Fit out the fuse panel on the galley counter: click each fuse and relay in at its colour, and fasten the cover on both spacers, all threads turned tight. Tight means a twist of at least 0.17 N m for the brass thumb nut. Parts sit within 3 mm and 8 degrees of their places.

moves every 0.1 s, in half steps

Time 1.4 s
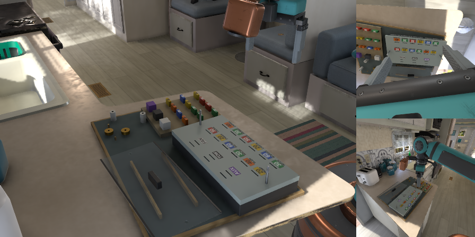C530 R551580455500600500573500432110

R503498500
R497500503500510500500
R484504507500526500500
R473506509500540500500
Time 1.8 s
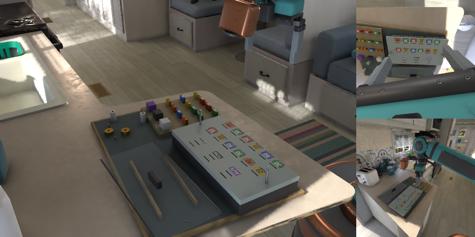C530 R550581456500600500567500426110

R466508509500548500500
R465510510500550500500
R467510511500550500500
R468510510500550500500
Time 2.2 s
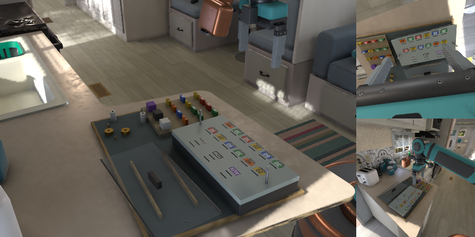C530 R544583457501600500544499410110

R468508510500550500500
R466510509502550501500
R467510510501550503500
R466508509499550502500
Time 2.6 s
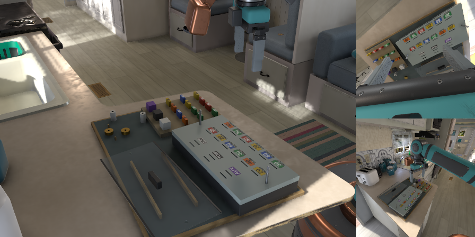C530 R538585459500600500516500401110

R467508510500550502500
R467508510500550500500
R466510510500550500500
R466510511500550500500
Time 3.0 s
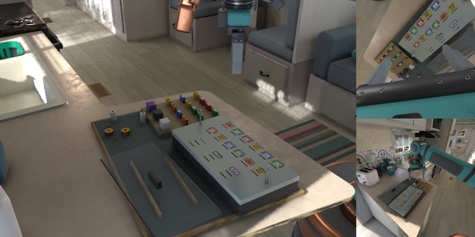C530 R531586461500600499486499401110

R467508511500548500500
R467508510502548500500
R468510510502550500500
R468510511500550500500
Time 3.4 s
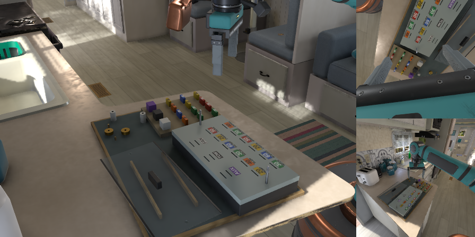C530 R525588462501600500458500409110

R468508511500550500500
R467508510500550500500
R466508509501550502500
R467510509501550502500
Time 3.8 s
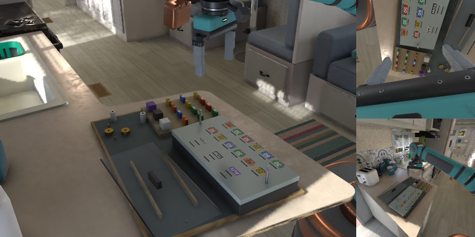C530 R519590464500600500434500425110

R468510511501550502500
R466510510500548500500
R467508510500548500500
R474506507500538500500
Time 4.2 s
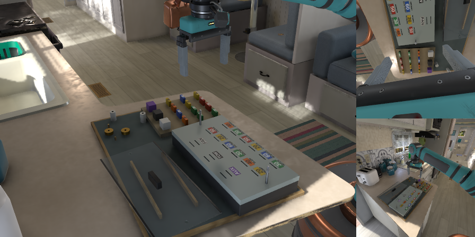C530 R514592466500600500417500444110

R488502504500524500500
hold
R502496501
hold
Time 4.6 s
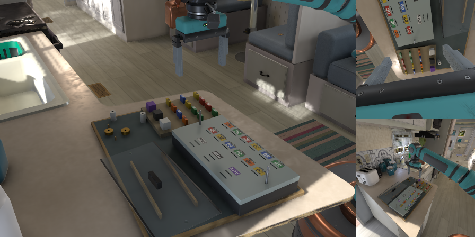C530 R512593466500600500412500453110

R502498501
hold
R504496500
R506494501
R507494499
hold
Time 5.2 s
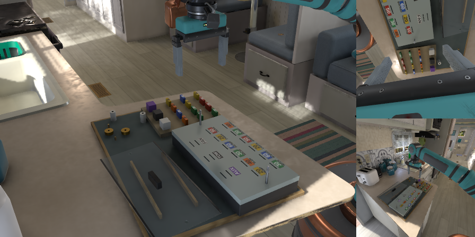C530 R512593466500600500412500453110

hold
R504496500
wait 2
R489494528500502500460
R474492557500504500460
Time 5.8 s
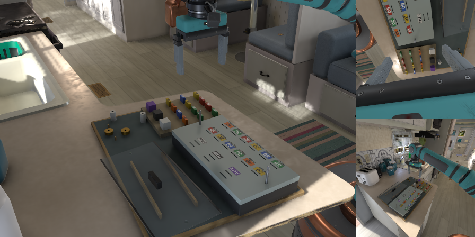C530 R512592468500600500412500453096

R456496590500508500460
R449506606500510500460
R453538602500510500460
R461572583502508501478
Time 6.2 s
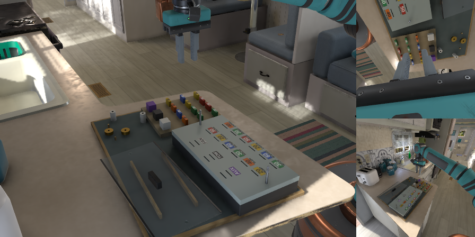C530 R504594482501600499410500457026

R477606553
R490622526
R499632508
R503630503
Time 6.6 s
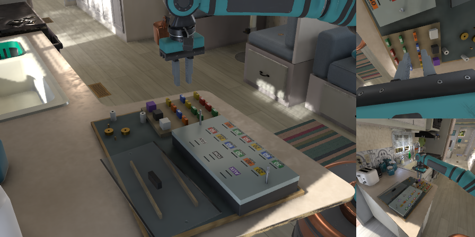C530 R500616489501600500409501459024

R504610502
R504584500
R503550499
hold
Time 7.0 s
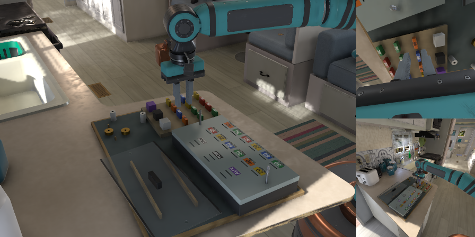C530 R501629489500600500409500459024

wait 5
R502498501
hold
hold
R504514491
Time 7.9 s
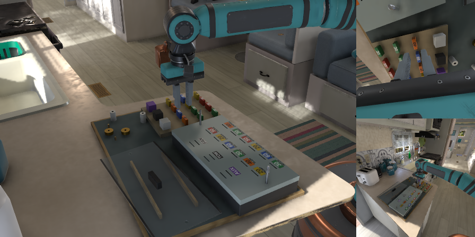C530 R500631489500600500409500459024

R507534484
R508552482
R507558490
R506550496
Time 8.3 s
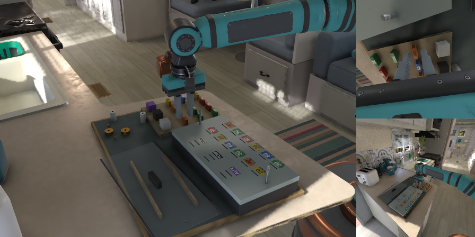C530 R501638487500600500409500459024

R504538500
R503520499
R502508501
hold
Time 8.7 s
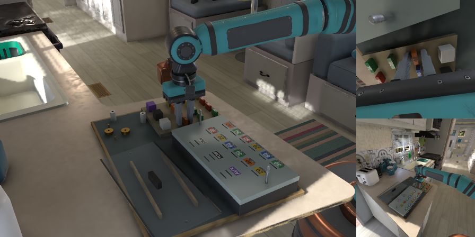C530 R501643487500600500409500459024

R502498501500500500476
hold
R503496499
hold
R503492499
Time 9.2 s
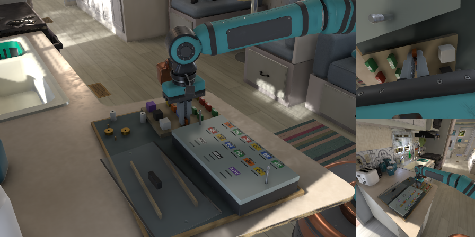C530 R501643487501600500409501459007

R503470499
R504440500
R511410494
R524392486499498502500
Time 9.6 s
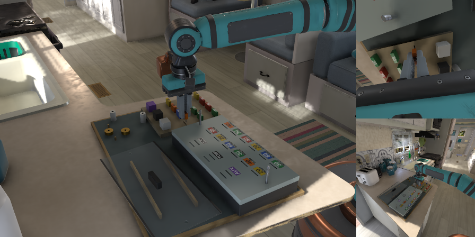C530 R501638487500600500409501459007

R547400468499496502500
R572420451500494500500
R592450439500494500500
R602478433498492499500
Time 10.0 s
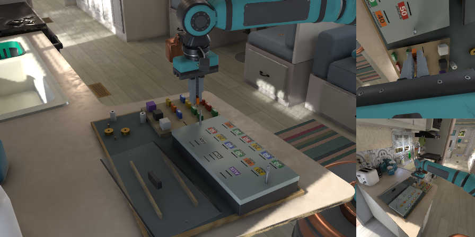C530 R511622480500600500410500457007

R601508433498492499500
R593532439498492499500
R566548455
R541550474
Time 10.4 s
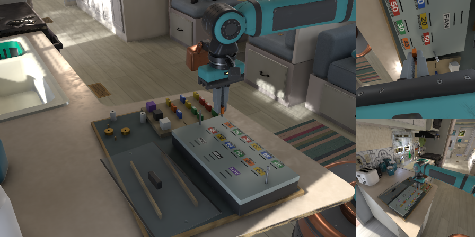C530 R525625470500600500412500453007

R519536490
R508518498
hold
hold
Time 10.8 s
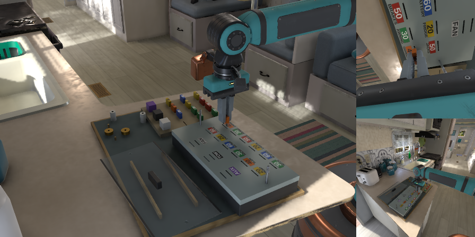C530 R528631468500600499412500453007

hold
R503506499
R503514499
R504522500
R504526502
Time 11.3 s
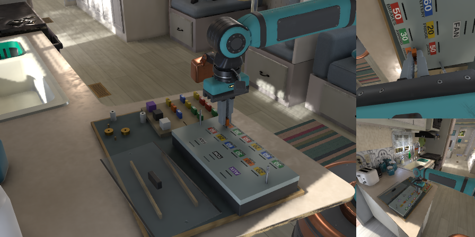C530 R528633468500600500412500453007

R502528501
R502530501
R502528501
hold
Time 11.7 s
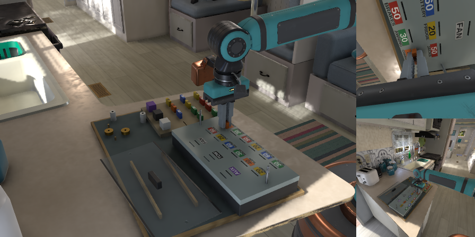C530 R528635468500600499412499453007

R503506499
R502494501
R502492501
hold
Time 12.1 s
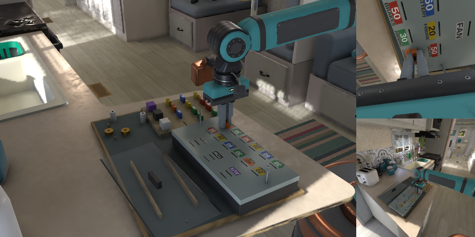C530 R528635468500600500412500453007

hold
hold
R502492501500500500514
hold
hold
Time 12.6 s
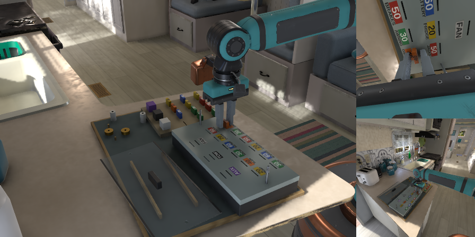C530 R528634468500600500412500453021

R503496499
R503480499
R502450501
R488444523499502502500
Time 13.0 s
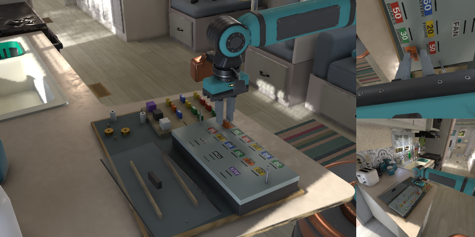C530 R528630468500600500412500453021

R466472559500504500500
R443512590500508500500
R433540607500510500500
R436544600500510500500
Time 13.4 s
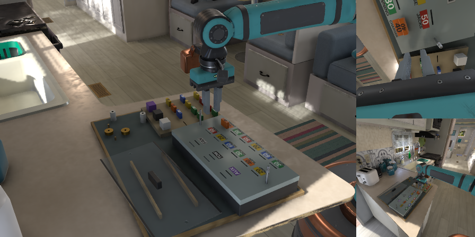C530 R519632482501600499410500457021

R448538584
R466526557502504501500
R483516532
hold
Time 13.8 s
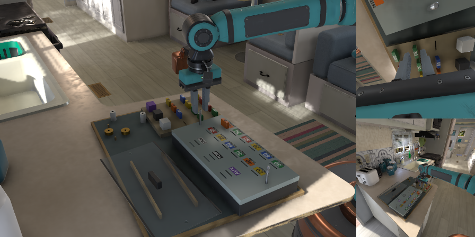C530 R513637492501600500409500459021

hold
hold
R503512499
R503528499
R503536499
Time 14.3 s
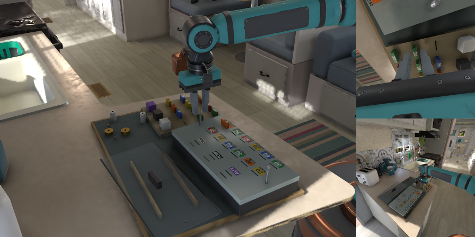C530 R512638492500600500409500459021

R504532500
hold
hold
R502500501
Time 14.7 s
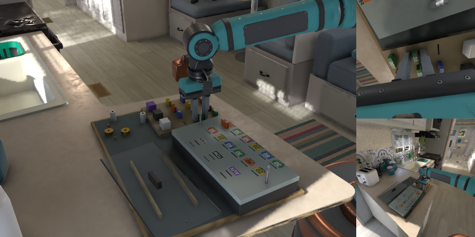C530 R513643492500600500409500459021

R502498501500500500479
hold
hold
hold
R503492499
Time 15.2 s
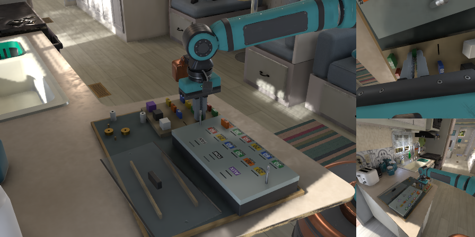C530 R512643492500600500409500459007

R503468499
R507438494
R518416475
R536410450499498502500
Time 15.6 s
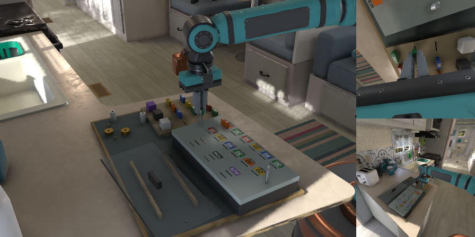C530 R513636491500600500409500459007

R553424421500494500500
R564440402500492500500
R570454391500492500500
R570462391
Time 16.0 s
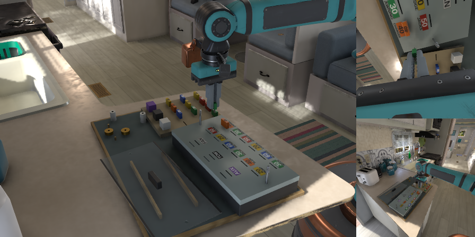C530 R522625476500600501410500456007

R568486398498494499500
R560512412498494499500
R543538439
R523550469
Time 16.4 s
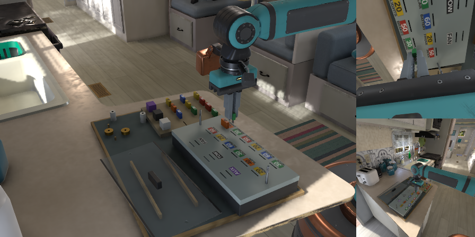C530 R532625461500600500412500453007

R508540489
hold
hold
hold
